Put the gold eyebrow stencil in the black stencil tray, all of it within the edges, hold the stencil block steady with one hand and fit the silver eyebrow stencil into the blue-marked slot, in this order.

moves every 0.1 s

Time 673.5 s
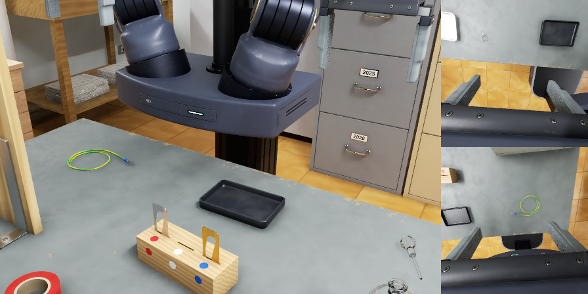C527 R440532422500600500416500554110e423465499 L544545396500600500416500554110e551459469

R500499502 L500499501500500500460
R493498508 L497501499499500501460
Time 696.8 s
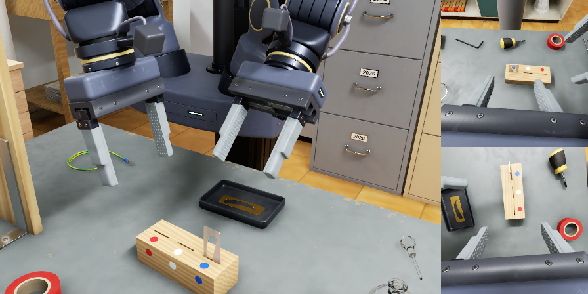C527 R469570371521597485440501420086e437511456 L501566367457570443420501560065e559470446

hold
hold
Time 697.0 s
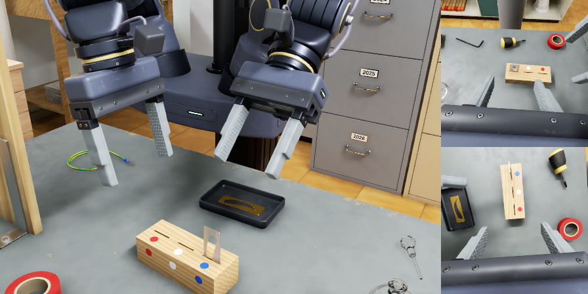C527 R469570371521597485440501420086e437511456 L501566366457571443420500560065e560470446

L499498501
hold
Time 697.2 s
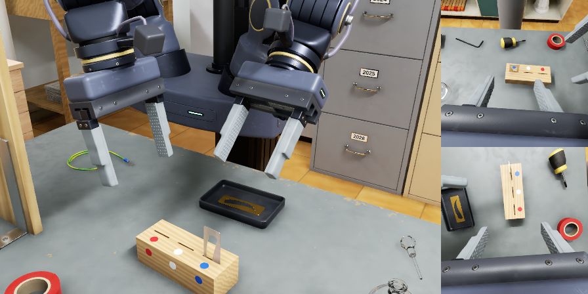C527 R469570371521597485440501420086e437511456 L501566366457571443420500560065e559470446

hold
hold
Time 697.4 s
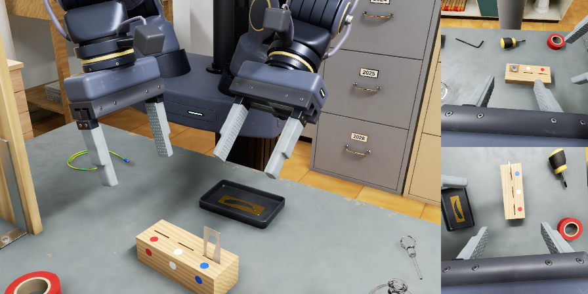C527 R469570371521597485440501420086e437511456 L501566366457571443420500560065e559470446

hold
hold
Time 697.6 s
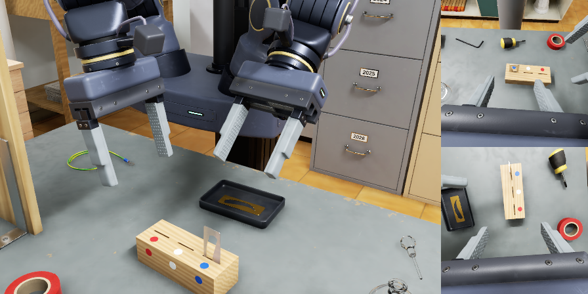C527 R469570371521597485440501420086e437511456 L501566366457571443420500560065e559470446

done
